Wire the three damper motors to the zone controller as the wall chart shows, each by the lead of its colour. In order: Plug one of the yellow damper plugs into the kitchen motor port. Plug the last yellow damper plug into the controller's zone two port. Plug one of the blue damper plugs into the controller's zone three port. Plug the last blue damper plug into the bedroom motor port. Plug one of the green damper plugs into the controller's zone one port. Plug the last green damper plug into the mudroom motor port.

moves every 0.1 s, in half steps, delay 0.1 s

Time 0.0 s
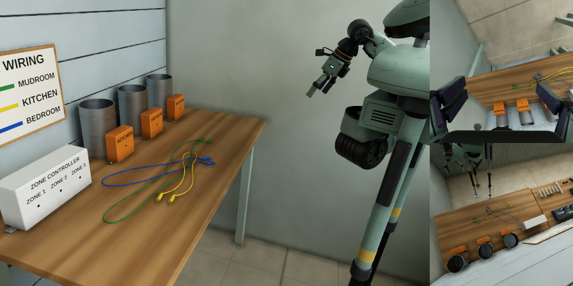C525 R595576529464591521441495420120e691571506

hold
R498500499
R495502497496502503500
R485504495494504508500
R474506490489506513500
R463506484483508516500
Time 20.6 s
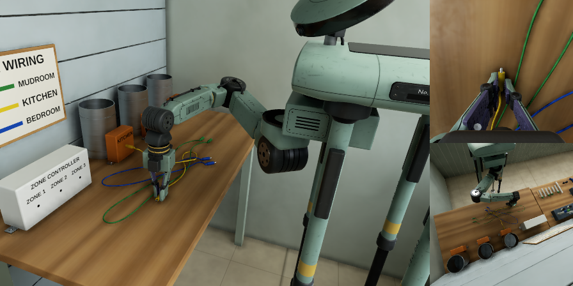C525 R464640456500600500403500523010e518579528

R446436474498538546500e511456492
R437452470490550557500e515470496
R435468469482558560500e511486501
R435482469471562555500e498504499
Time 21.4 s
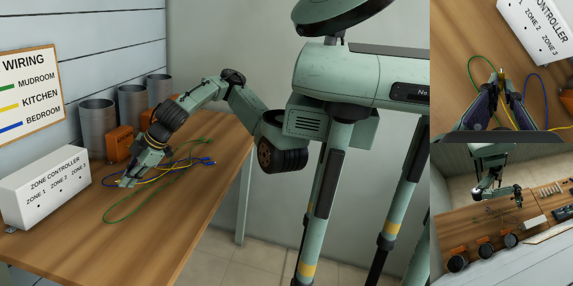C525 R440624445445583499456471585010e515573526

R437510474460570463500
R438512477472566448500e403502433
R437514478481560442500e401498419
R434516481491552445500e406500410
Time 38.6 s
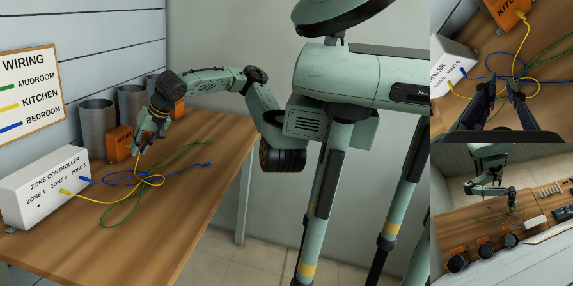C525 R447613477454588514583537543020e536569531

R588498561468586507500e598506505
R590500561465586499500e592502498
R592502562462584486500e580498492
R594506563461582475500e575482483
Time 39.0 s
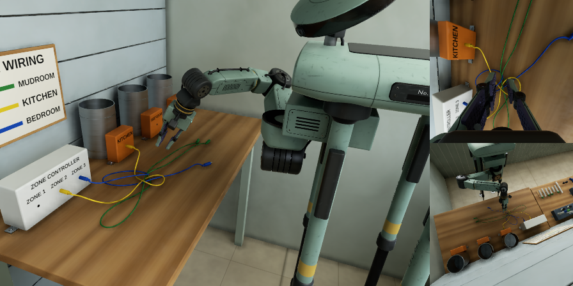C525 R468613492463591520586542471020e563571533

R601508567461580466500e575476478
R604510566463570462500e570488480
R604514566467554466500e571506481
R596518560477536473500e574504476
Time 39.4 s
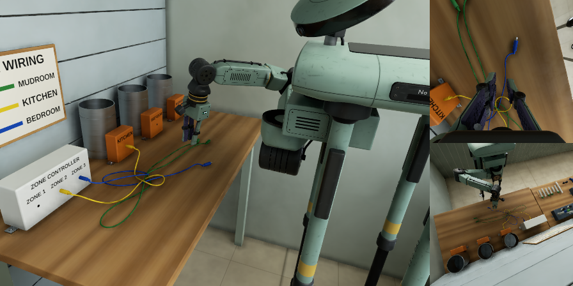C525 R487615504490599508568513427020e575569529

R576518546487520485500e566502474
R553514532495508493500
R525508517
R508504506
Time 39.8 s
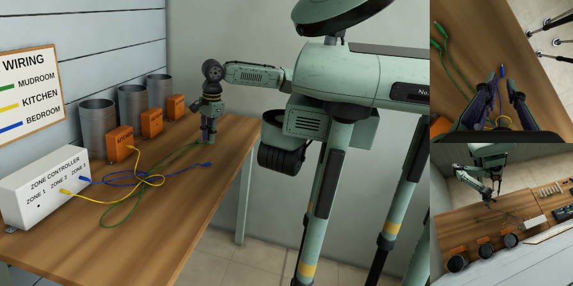C525 R501618513499600500558500419020e590572524

hold
R500500500
hold
hold
R495522497500498500513
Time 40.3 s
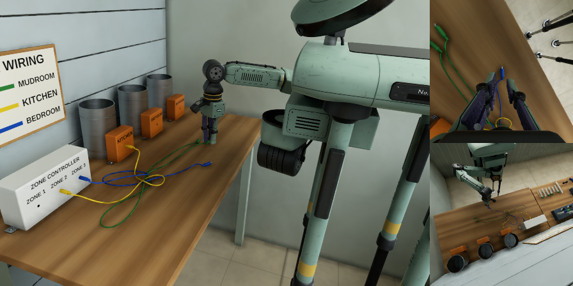C525 R501618513500600500558500419020e590571524

R489546495
R485564495500496500500
R483570494500496500500
R486568493500496500500
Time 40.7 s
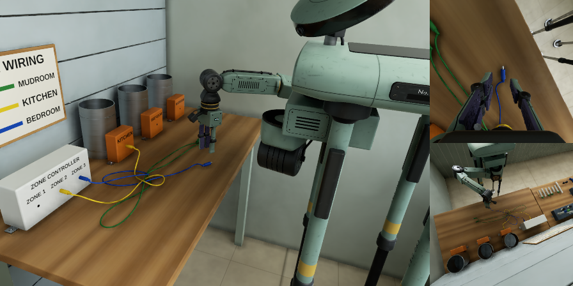C525 R499630512500600500560500420033e587577527

R489558495e489518508
R493546497
R496532498500498500500
R498520499
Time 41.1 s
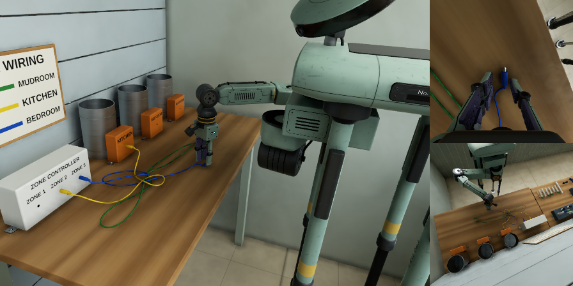C525 R497640511500600500561500421033e586580529

R500512500
hold
hold
R504502495500500500466
